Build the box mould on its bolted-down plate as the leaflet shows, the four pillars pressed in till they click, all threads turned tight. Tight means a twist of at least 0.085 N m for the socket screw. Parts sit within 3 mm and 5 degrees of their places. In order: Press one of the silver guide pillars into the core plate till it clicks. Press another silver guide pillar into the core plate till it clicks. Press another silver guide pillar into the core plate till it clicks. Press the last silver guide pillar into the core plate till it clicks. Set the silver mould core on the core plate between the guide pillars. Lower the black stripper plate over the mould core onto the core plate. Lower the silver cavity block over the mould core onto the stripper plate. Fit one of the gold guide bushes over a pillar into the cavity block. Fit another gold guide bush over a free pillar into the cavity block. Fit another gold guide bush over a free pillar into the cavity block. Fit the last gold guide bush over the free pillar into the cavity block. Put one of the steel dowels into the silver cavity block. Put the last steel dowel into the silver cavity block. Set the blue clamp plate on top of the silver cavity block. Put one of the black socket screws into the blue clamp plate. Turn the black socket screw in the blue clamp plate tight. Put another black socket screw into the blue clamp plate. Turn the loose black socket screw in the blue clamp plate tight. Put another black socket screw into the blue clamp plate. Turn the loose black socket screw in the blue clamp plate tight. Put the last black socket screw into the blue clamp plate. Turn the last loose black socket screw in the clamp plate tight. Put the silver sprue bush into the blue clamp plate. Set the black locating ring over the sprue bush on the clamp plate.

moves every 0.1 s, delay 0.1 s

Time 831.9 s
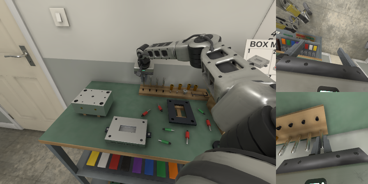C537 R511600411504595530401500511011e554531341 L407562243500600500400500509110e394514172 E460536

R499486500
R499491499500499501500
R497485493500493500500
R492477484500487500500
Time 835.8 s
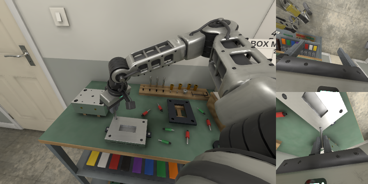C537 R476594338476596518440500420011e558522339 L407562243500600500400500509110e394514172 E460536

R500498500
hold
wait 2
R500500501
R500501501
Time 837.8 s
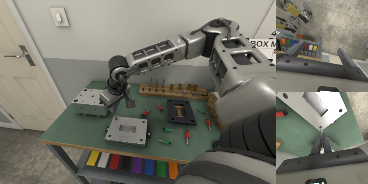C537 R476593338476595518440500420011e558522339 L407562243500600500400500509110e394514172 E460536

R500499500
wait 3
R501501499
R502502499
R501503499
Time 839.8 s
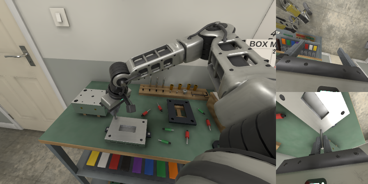C537 R476598338476595519440501420011e557524339 L407562243500600500400500509110e394514172 E460536

R500512500
hold
hold
R501508500
R501505500
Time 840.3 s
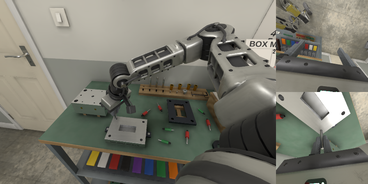C537 R476598338476595519440501420011e557525340 L407562243500600500400500509110e394514172 E460536

R500501500e499497500
R500498500e499497500
Re501498500
hold
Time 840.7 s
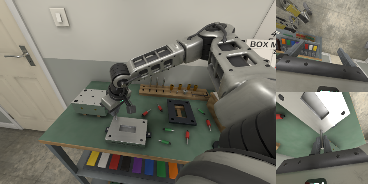C537 R476599338476595518440500420011e557524339 L407562243500600500400500509110e394514172 E460536

hold
hold
R500498499500500500516
hold
hold
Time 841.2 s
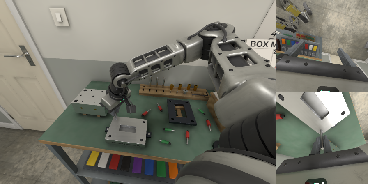C537 R476598338476595518440500420016e557524339 L407562243500600500400500509110e394514172 E460536

R501500500
R501499500
R500490500
R500480500
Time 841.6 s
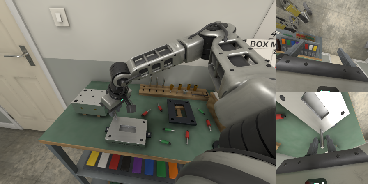C537 R476597337476595518440500420027e558524339 L407562243500600500400500509110e394514172 E460536

R500473500
R501472501500502500500
R503471506500510500500e504487496
R507473512500519500503e503485495
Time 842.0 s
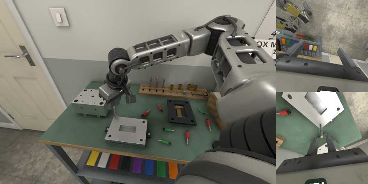C537 R477586338476595519438500421027e560520338 L407562243500600500400500509110e394514172 E460536

R515483524500525500500
R523493536500528500500
R528499543500529500500
R529501544500528499500
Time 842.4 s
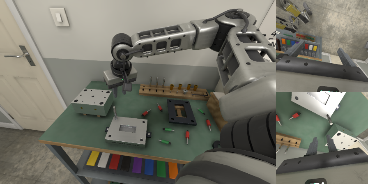C537 R482579348483595525417500445030e563517336 L407562243500600500400500509110e394514172 E460536

R529502544500528499500
R528502544500528500500e505502499
R529502543500529500500e501501500
R528502543501529500500e498501501
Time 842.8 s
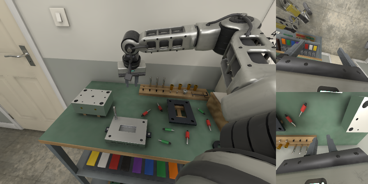C537 R496580369497596529401500489030e567520336 L407562243500600500400500509110e394514172 E460536

R529502543501528500500
R529501543500528500500
R528501542500528500500
R527502542501528499500
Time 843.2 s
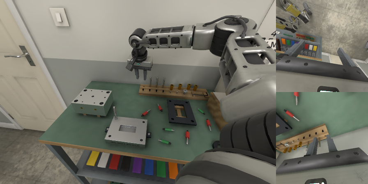C537 R506581385507596528404500526030e566521336 L407562243500600500400500509110e394514172 E460536

R527502542501528499500
R527502540500528500500
R522506532500526500500
R515511523501521500500
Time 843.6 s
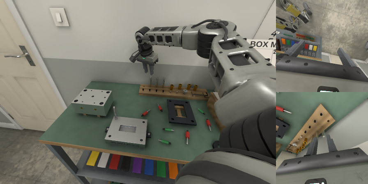C537 R519582405520596521426500568030e557523339 L407562243500600500400500509110e394514172 E460536

R507509512501512500500
hold
hold
hold
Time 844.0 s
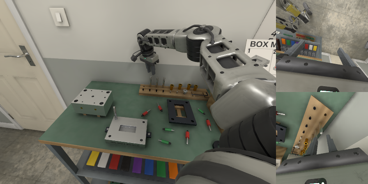C537 R522585409523596518438500578030e550526340 L407562243500600500400500509110e394514172 E460536

hold
R500509500
R500519500
R501526500
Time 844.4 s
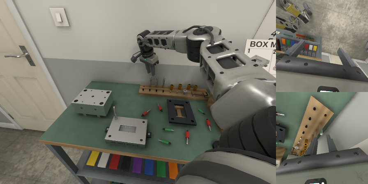C537 R522587409523596519437500578030e551526340 L407562243500600500400500509110e394514172 E460536

R500526501
R500524500
R500521500
R500514500
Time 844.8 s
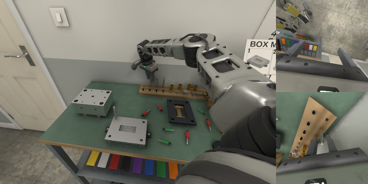C537 R522598409523596518437500578030e550531341 L407562243500600500400500509110e394514172 E460536

R500506500
hold
R500500500
hold
R500500500500500500470
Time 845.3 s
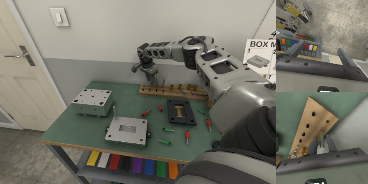C537 R522600410523596519437500578030e550533341 L407562243500600500400500509110e394514172 E460536

hold
R500500500
hold
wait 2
R500492500e499493500
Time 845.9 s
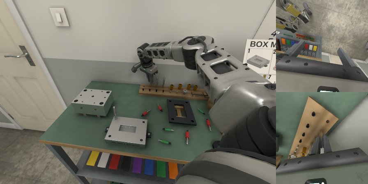C537 R522600410523596519437500578011e550533341 L407562243500600500400500509110e394514172 E460536

R500485500
R499486500
R499491499
R497484493500495500500
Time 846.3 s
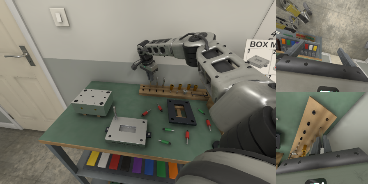C537 R522596410523596519437500578011e550530341 L407562243500600500400500509110e394514172 E460536

R493476484500489500500
R487481469500486500500
R481493456500486500500
R478500450500486500500
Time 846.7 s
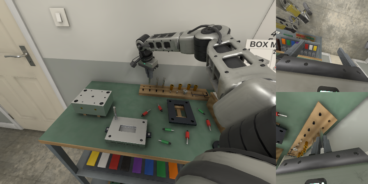C537 R519589402520595522427500569011e558525339 L407562243500600500400500509110e394514172 E460536

R477501449499486500500
R477501448499486500500e511494495
R478501448499486500500
R478500449499486500500
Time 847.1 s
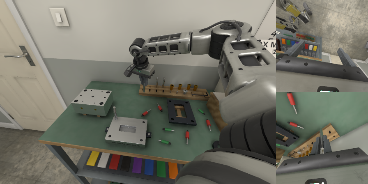C537 R511589383516595525416500554011e566522337 L407562243500600500400500509110e394514172 E460536

R477500449499486500500
R475501449499485500500
R474501450499485500500
R473501451499486500500e479490503
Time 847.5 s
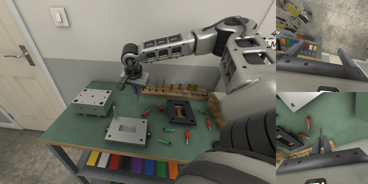C537 R502589361510595528406500535011e566521336 L407562243500600500400500509110e394514172 E460536

R472501452500486500500e472488503
R470501453500485500500e467489503
R469501453499485500500
R468501454499486500500
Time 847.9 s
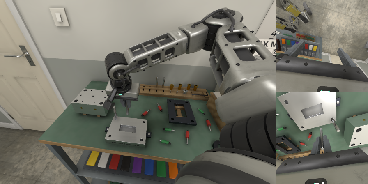C537 R489589338503595530401500511011e555516338 L407562243500600500400500509110e394514172 E460536

R468502456499486500500
R474506465500487500500
R482510476500490500500
R491508488500494501500
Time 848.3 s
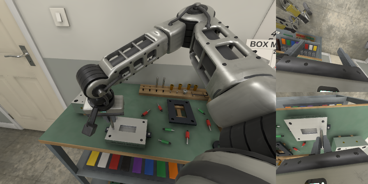C537 R477591320498595530400501491011e537514337 L407562243500600500400500509110e394514172 E460536

hold
hold
hold
R500500500
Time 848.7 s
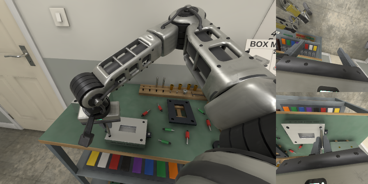C537 R474593316495595529401500486011e534515337 L407562243500600500400500509110e394514172 E460536

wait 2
R500501500
R500502500
R500504500
R500505500
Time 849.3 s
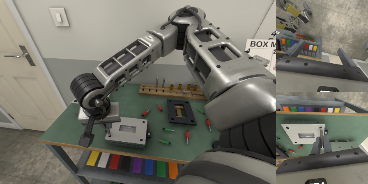C537 R474593316495595529401500486011e534516337 L407562243500600500400500509110e394514172 E460536

R500505500e497499499
R499505500
R500503500
R500501500500500500500
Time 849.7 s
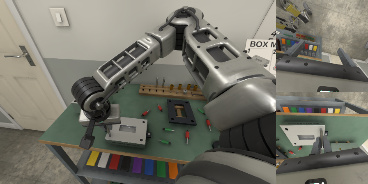C537 R474596316496596529401500486011e533516337 L407562243500600500400500509110e394514172 E460536

R500501500
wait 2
R500505500
R500509500
R500510500
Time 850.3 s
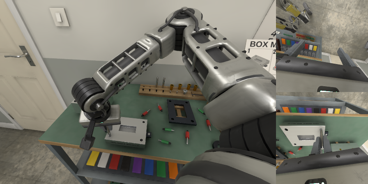C537 R474596316496596529401500486011e532516337 L407562243500600500400500509110e394514172 E460536

R500509500
R500510500
R500511500
R500510500
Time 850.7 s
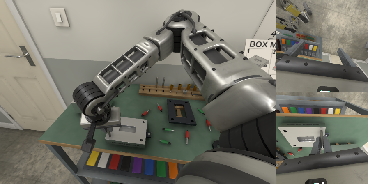C537 R474599316496595530401500486011e531517337 L407562243500600500400500509110e394514172 E460536

R500511500
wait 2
R500508501
R500505501
R500501500
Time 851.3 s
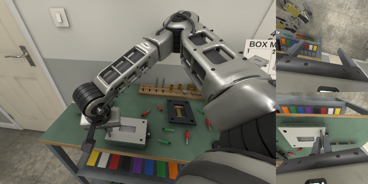C537 R474599316496595530401500486011e531518338 L407562243500600500400500509110e394514172 E460536

R500498500
hold
hold
R499498500500500500516
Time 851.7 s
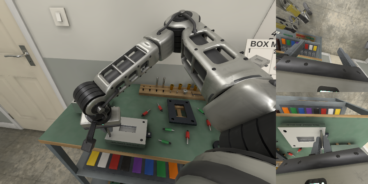C537 R475598316496596529401500486011e532518337 L407562243500600500400500509110e394514172 E460536

hold
hold
hold
R501499500
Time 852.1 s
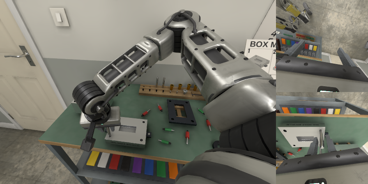C537 R474598316496596529401500486027e532517337 L407562243500600500400500509110e394514172 E460536

R501490500
R500479500
R500473500
R501473502
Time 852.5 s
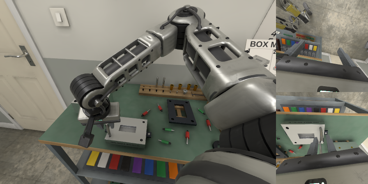C537 R474593316496596529401500486027e533515337 L407562243500600500400500509110e394514172 E460536

R508480512500505500500
R516487525500510500503e526495500
R524494537500513500500
R529497544500514500500
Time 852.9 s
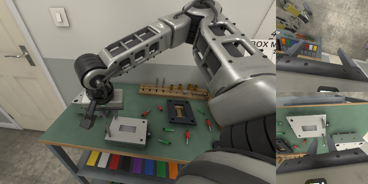C537 R478584322498596529400500493030e541512336 L407562243500600500400500509110e394514172 E460536

R531499547500514499500
R531499547500515499500
R531499546500515500500e531507496
R531499547501515500500
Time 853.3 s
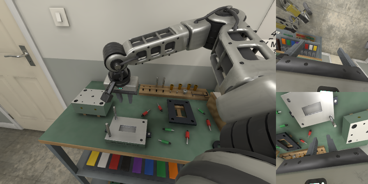C537 R492583344505596528401500517030e557516337 L407562243500600500400500509110e394514172 E460536

R531498547501515500500
R531499547500514500500
R531499546500514500500
R531499546501515499500
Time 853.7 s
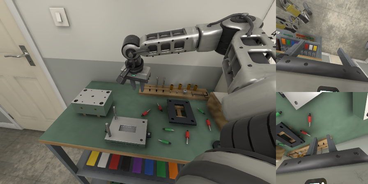C537 R505583364510596527407500537030e568519335 L407562243500600500400500509110e394514172 E460536

R530499546501515499500e504502499
R530499547501514500500e501501500
R530498547501514500500e496501502
R531498546500515500500
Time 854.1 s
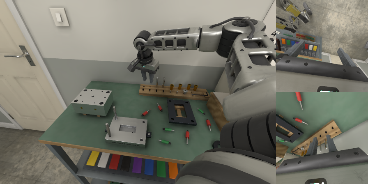C537 R517582384516596524418500557030e571521335 L407562243500600500400500509110e394514172 E460536

R530498546500515500500
R528499545501514500500
R522505536501512499500
R515509525501510499500
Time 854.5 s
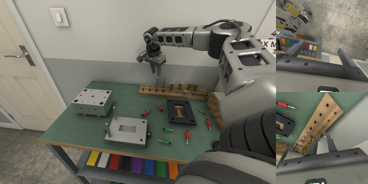C537 R530582404521596520432500573030e565523337 L407562243500600500400500509110e394514172 E460536

R507507513501506500500
hold
hold
R499500500
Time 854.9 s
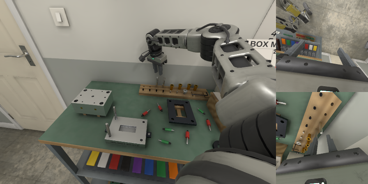C537 R533584408523596518437500578030e560525339 L407562243500600500400500509110e394514172 E460536

hold
hold
R500510500
R500519500
R500525500
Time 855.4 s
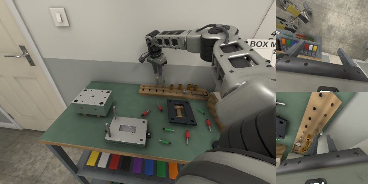C537 R533587408523596518437500578030e560525339 L407562243500600500400500509110e394514172 E460536

R500526501
R500525500
R500522500
R500514500
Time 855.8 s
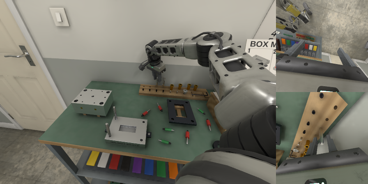C537 R533598408523596518437500578030e560530340 L407562243500600500400500509110e394514172 E460536

hold
R499501500
R499500500500500500470
R500500500
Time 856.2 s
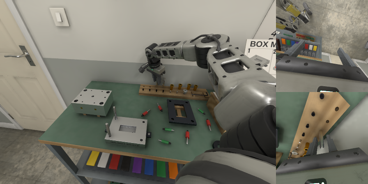C537 R533601409523596519437500578030e559531340 L407562243500600500400500509110e394514172 E460536

hold
hold
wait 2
R500492500
R500484500
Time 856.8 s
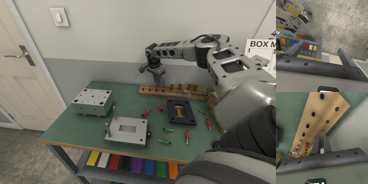C537 R533600408523596518437500578011e559531340 L407562243500600500400500509110e394514172 E460536

R500486500
R500492499
R498486493
R495477484
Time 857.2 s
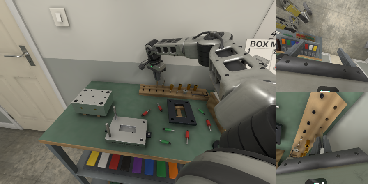C537 R533595408523596518437500578011e560529340 L407562243500600500400500509110e394514172 E460536

R490481469
R485493456
R484500450
R483501449
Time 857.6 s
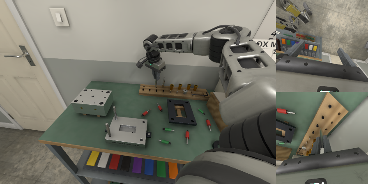C537 R529589396523595519437499578011e568526337 L407562243500600500400500509110e394514172 E460536

R483501448
R483501448
R483501448
R483501448
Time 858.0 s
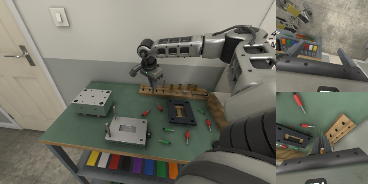C537 R522589374523595519437499578011e575526334 L407562243500600500400500509110e394514172 E460536

R483501448
R483501448
R482501448
R483502451499501500500e482490505
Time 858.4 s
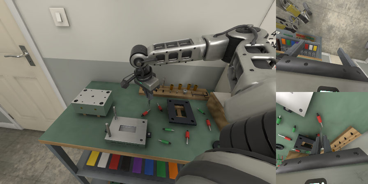C537 R515589352523595519437499578011e574525335 L407562243500600500400500509110e394514172 E460536

R487507460e482492505
R491510472
R495509486
hold
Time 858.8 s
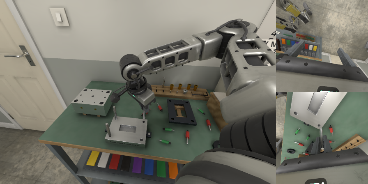C537 R510591335523595519438500578011e567523337 L407562243500600500400500509110e394514172 E460536

R500500499
hold
hold
hold
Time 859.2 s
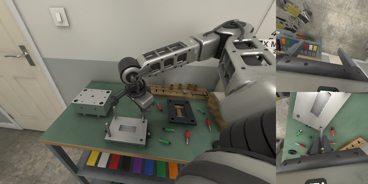C537 R510592334523596518438500578011e566523337 L407562243500600500400500509110e394514172 E460536

R500502501
R500503501
R500504500
R500504500
R500505500
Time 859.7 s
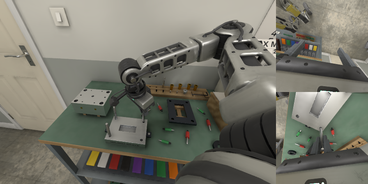C537 R510593334523596518438500578011e566523337 L407562243500600500400500509110e394514172 E460536

R500506500
hold
hold
hold
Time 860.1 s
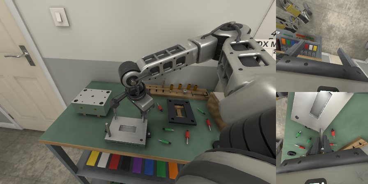C537 R510595334523596518438500578011e565524337 L407562243500600500400500509110e394514172 E460536

R500505500
R500509500
R500510500
R500509500
